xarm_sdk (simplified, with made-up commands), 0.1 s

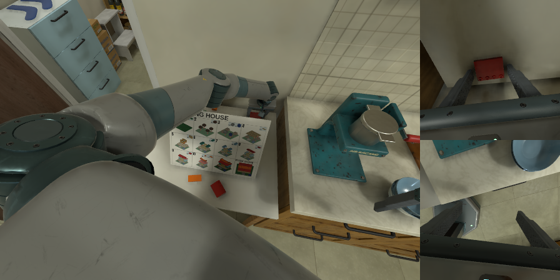R 443 -360 310, 0 0 -100, 0 -100 0, 128. L 804 183 21, 26 13 -96, -45 89 0, 79. Base. Head 34 58. Camera 113 37 800, 43 30 -85, 56 -83 0
right.set_servo_cartesian([442.8, -360.5, 310.4, 180.0, 0.0, -0.1])
right.set_gripper_position(850)
left.set_servo_cartesian([804.2, 183.3, 20.7, 179.9, 17.0, -153.1])
left.set_gripper_position(526)
base.move(0.0, 0.0, 0.0)
head.move(34.1, 58.2)

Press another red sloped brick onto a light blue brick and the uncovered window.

right.set_servo_cartesian([442.8, -360.3, 310.5, 180.0, 0.0, -0.1])
left.set_servo_cartesian([804.4, 183.3, 20.9, 179.8, 16.9, -153.2])
left.set_gripper_position(275)
base.move(0.1, 0.0, 0.0)
